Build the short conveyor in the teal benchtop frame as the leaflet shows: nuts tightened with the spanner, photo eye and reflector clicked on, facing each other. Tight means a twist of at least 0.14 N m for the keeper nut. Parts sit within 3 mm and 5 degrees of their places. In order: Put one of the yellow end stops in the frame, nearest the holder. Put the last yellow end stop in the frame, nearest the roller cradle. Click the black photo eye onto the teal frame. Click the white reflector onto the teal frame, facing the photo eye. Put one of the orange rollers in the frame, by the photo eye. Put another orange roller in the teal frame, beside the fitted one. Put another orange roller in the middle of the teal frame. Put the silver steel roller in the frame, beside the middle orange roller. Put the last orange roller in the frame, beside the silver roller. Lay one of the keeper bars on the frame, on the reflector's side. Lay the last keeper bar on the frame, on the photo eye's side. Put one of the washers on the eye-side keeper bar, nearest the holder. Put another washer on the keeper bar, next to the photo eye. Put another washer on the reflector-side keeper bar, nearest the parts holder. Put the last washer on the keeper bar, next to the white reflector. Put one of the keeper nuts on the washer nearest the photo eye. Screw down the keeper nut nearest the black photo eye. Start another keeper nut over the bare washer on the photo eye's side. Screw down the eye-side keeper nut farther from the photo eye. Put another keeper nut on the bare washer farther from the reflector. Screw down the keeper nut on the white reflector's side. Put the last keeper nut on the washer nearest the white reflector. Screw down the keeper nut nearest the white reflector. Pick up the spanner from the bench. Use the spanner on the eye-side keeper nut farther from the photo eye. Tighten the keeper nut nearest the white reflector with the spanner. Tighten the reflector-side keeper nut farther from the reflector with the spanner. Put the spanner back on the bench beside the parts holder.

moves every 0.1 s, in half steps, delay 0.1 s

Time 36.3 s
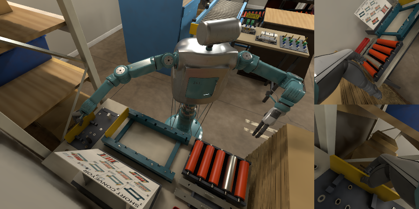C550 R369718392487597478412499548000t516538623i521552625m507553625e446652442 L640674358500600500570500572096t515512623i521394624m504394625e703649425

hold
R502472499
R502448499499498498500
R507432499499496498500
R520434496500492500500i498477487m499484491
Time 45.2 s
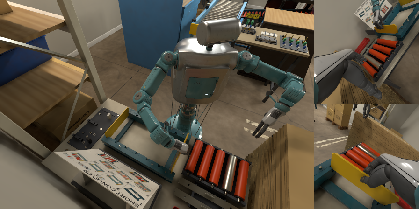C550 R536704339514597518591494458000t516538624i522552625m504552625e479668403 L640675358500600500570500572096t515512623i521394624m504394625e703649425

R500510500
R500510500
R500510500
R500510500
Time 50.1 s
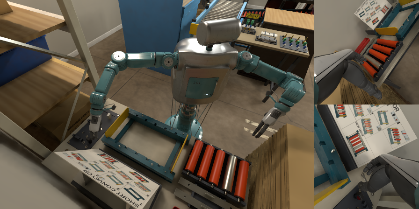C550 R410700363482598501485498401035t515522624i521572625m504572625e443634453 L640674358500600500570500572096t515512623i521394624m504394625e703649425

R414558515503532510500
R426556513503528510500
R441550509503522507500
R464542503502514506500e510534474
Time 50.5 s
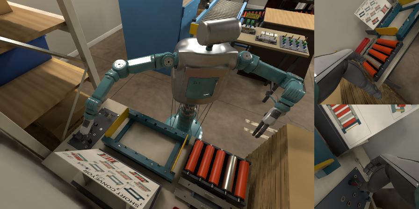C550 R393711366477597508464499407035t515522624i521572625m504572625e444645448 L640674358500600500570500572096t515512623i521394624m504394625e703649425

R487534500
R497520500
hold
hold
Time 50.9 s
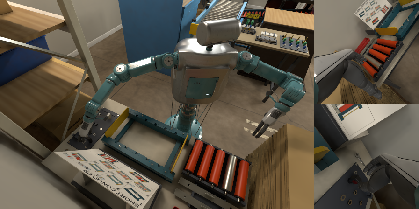C550 R390717367476597510460499408035t515522624i521572625m504572625e445651444 L640674358500600500570500572096t515512623i521394624m504394625e703649425

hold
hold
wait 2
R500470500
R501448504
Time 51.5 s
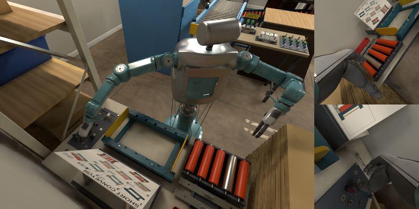C550 R390717367476596510461499408035t515522624i521572625m504572625e445651444 L640674358500600500570500572096t515512623i521394624m504394625e703649425

R502470524502510499500
R504512543500518497500
R503534536500514497500
R502534519
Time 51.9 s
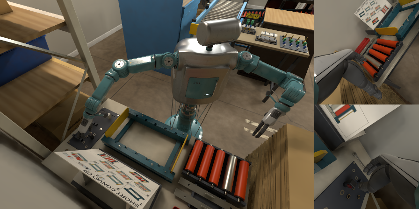C550 R390712371477597512455500411035t515522624i521572625m504572625e443644449 L640674358500600500570500572096t515512623i521394624m504394625e703649425

R501522504
hold
R500500500
hold
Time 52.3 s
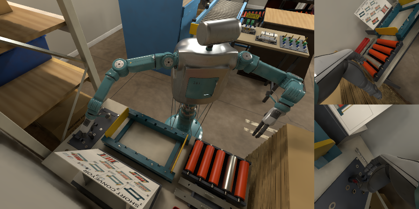C550 R391717374478597512453500412035t515522624i521572625m504572625e443644449 L640675358500600500570500572096t515512623i521394624m504394625e703649425

hold
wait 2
R500514500501498502500
R500530500
R501538502
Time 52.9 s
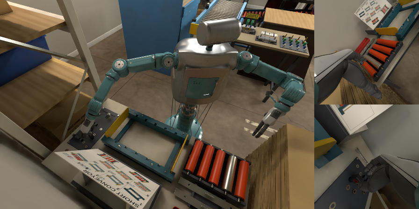C550 R391719374477597512453500412035t515522624i521572625m504572625e443645449 L640674358500600500570500572096t515512623i521394624m504394625e703649425

R501536502t500502500i500499500m500497500
R498530501t500504500i500497500m500495500
R500524500
R500512500t500504500i500497500m500495500
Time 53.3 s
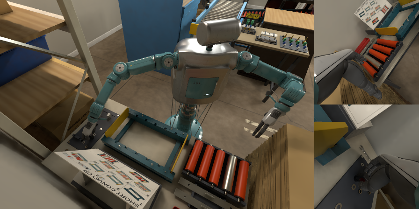C550 R391726374477597513454501411030t515524624i521570625m504569625e444650447 L640674358500600500570500572096t515512623i521394624m504394625e703649425

Rt500503500i500497500m500495500
R500500500t500503500i500497500m500495500
Rt500503500i500497500m500495500
Rt500503500i500497500m500495500
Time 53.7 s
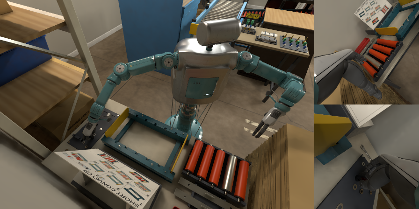C550 R391727374477597513453500411022t515528624i521566625m504563625e445651447 L640674358500600500570500572096t515512623i521394624m504394625e703649425

Rt500503500i500497500m500495500
Rt500499500i500497500m500500499
Ri500497500m500501499
Ri500497500
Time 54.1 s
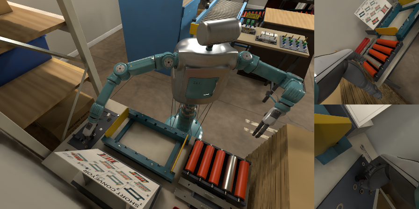C550 R391727374477597513454500411019t515528624i521563625m504561625e445651447 L640674358500600500570500572096t515512623i521394624m504394625e703649425

Ri500496500
Rt500501500i500501500
Rt500506499i500499499m500499500
Rt501512497i499496498m500497499
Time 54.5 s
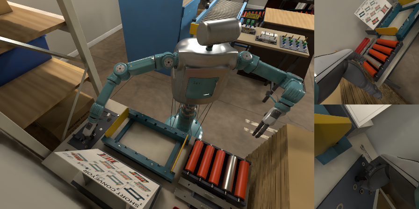C550 R391727374477597513453500411019t515528624i521562625m504562625e445651447 L640674358500600500570500572096t515512623i521394624m504394625e703649425

Rt501513497i499493498m500496499
hold
Ri500492498m500496498
R500496500t501514496i500490497m500495498
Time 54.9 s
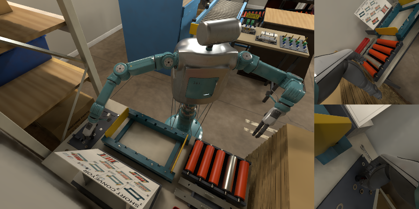C550 R391727374477597513453500411016t515531624i521562625m504561625e445651447 L640674358500600500570500572096t515512623i521394624m504394625e703649425

R502476499t502521493i499485495m500492497
R504452499498498501500t502522492
R516442500498486501500t502523492i499485495m500492497
R530444502500476500500
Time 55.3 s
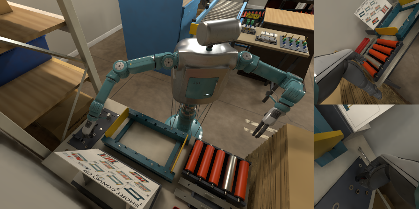C550 R391720374476596511455499411014t515531624i520561625m504560625e444647449 L640674358500600500570500572096t515512623i521394624m504394625e703649425

R541448503502468499500i500485494
R545448502502462499500
R548448502500460500500
R550446501499460498500
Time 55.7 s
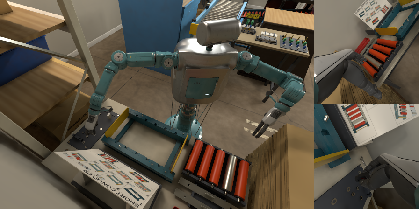C550 R400709374474596506478500402014t515531624i521560625m504560625e442634454 L640674358500600500570500572096t515512623i521394624m504394625e703649425

R550446501500460497500
R548446502502460499500
R550448501500460500500
R552452501499460498500
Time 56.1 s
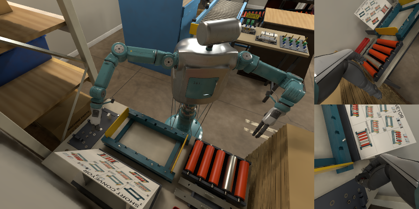C550 R410698374473596499507500400014t515531624i521560625m504560625e443623459 L640675358500600500570500572096t515512623i521394624m504394625e703649425

R557460500500460497500
R562470501502460499500
R567484500502460499500
R568492502500462500500
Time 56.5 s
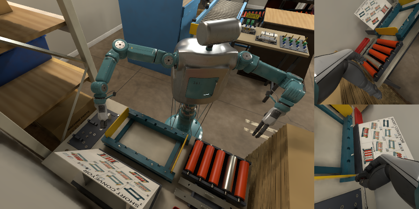C550 R423690374475596491535500406014t515531624i521560625m504560625e444621464 L640674358500600500570500572096t515512623i521394624m504394625e703649425

R570498500500462500500
R570500500500460500500
R571502502500460497500
R570500500500462497500
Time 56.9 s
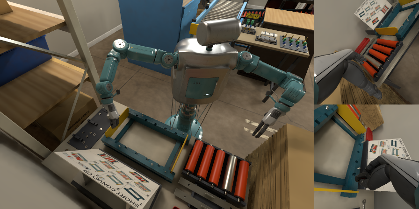C550 R438690374478596484560500420014t515531624i521560625m504560625e444622466 L640674358500600500570500572096t515512623i521394624m504394625e703649425

R570500500502462499500
R570502500500460500500
R570502500500460500500
R570502500502460499500
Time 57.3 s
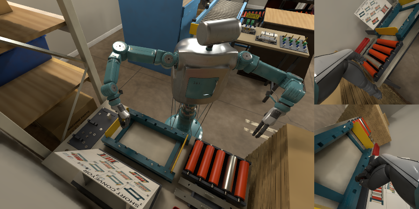C550 R453690374484596479580500441014t515531624i521560625m504560625e443624464 L640674358500600500570500572096t515512623i521394624m504394625e703649425

R570502500502462499500
R570502500499462498500
R570500500499462498500
R570500500500460500500
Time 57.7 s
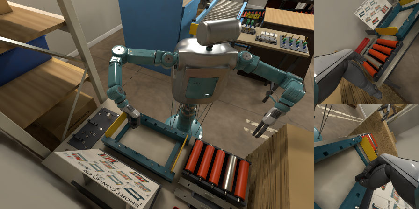C550 R468691374491596475594500466014t515531624i521560625m504560625e443628460 L640674358500600500570500572096t515512623i521394624m504394625e703649425

R570502500500460500500
R570502500502462499500
R568502499502462499500
R568502499500460500500
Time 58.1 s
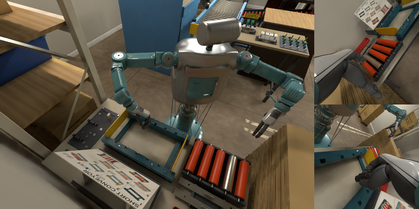C550 R483691374499597474600500494014t515531624i521560625m504560625e442635453 L640674358500600500570500572096t515512623i521394624m504394625e703649425

R571500499500460500500
R570500500500462500500
R570502500500462500500
R568502499502462499500
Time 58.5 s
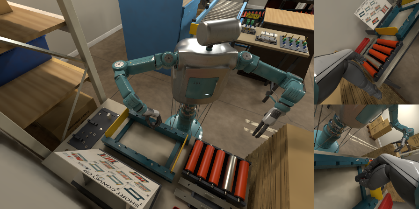C550 R498691373506597475597500522014t515531624i521560625m504560625e444644443 L640674358500600500570500572096t515512623i521394624m504394625e703649425

R570502498502462499500
R570500498500462500500
R570502500500460500500e537526434
R570502500500460500500
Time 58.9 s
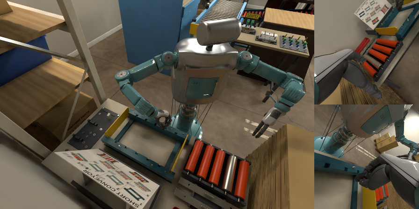C550 R513691373513597478587500549014t515531624i521560625m504560625e450652430 L640674358500600500570500572096t515512623i521394624m504394625e703649425

R570500498500462500500
R570502498500462500500
R571502499500462500500
R570502500499462498500
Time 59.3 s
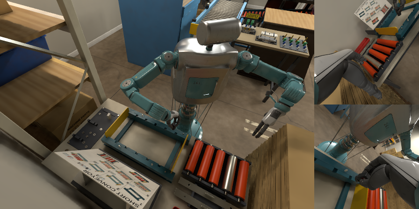C550 R528692373519597482569500572014t515531624i521560625m504560625e460657416 L640675358500600500570500572096t515512623i521394624m504394625e703649425

R566508498499462498500
R558520499500466500500
R543540499500478500500
R527556499
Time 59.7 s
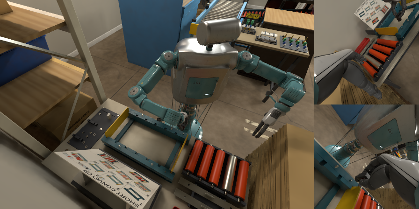C550 R541695373523597488549500587014t515531624i521560625m504560625e472661405 L640675358500600500570500572096t515512623i521394624m504394625e703649425

R513552500
R504538502
R500520500
hold
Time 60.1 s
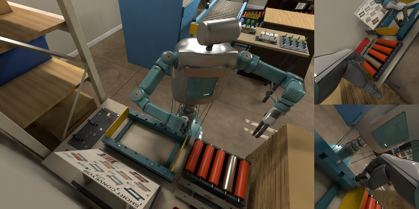C550 R544704373523596488547500588014t515531624i521560625m504560625e475666404 L640674358500600500570500572096t515512623i521394624m504394625e703649425

R500500500
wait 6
R500502500500498500500
R500506500500494500500
R501510502500492500500
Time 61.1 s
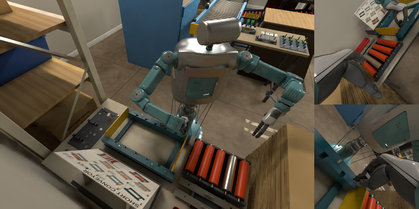C550 R544705373524596488547500588014t515531624i521560625m504560625e475666404 L640674358500600500570500572096t515512623i521394624m504394625e703649425

R501512502
R500512500
R500512500
R500512500
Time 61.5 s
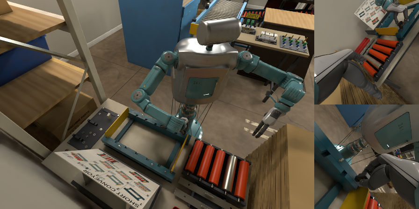C550 R544708373524596489544500590014t515531624i521560625m504560625e476667404 L640674358500600500570500572096t515512623i521394624m504394625e703649425

R500512500t502524491m501491496e497498500
R500510500
R499510498
R500512500
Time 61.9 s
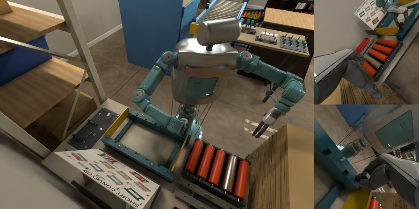C550 R544710373524596489544500590014t515531624i521560625m504560625e476667404 L640674358500600500570500572096t515512623i521394624m504394625e703649425

R500516500
R500522500
R499524498
R500522500t503524491m500493497
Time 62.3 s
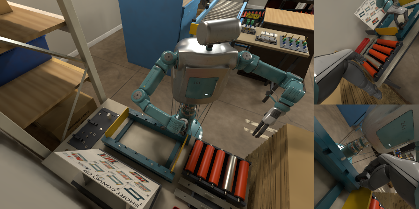C550 R544710373525596488544500590014t514531624i521559624m504560624e476668405 L640674358500600500570500572096t515512623i521394624m504394625e703649425

R500500500
hold
hold
hold
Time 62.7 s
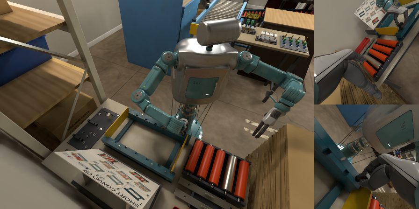C550 R544710373524596489544500590014t514531624i521560624m504560624e476668404 L640675358500600500570500572096t515512623i521394624m504394625e703649425

hold
hold
R500502500502500499500t501512497i500493498m500496499
R500500500t500499500i500499500m500499500
Ri500501500m500501500
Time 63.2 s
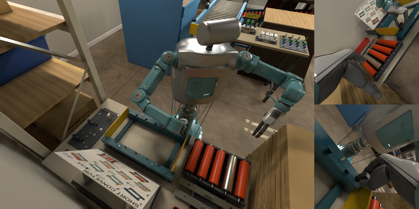C550 R544710373525596489544499590015t514530624i521560625m504560625e476668404 L640674358500600500570500572096t515512623i521394624m504394625e703649425

Rt500499500i500502500m500502500
Rt500499500i500502500m500502500
Rt500498500i500503500m500503500
Rt501493500i500508500m500508500
Rm500508500
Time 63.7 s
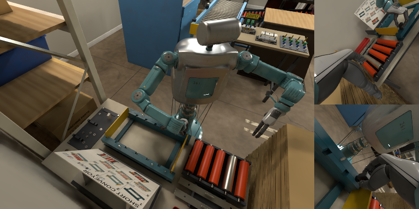C550 R544710373525596489544499590022t514527624i521563625m504564625e476668404 L640674358500600500570500572096t515512623i521394624m504394625e703649425

Rt501496500i500506500
hold
R500496500
R500478500
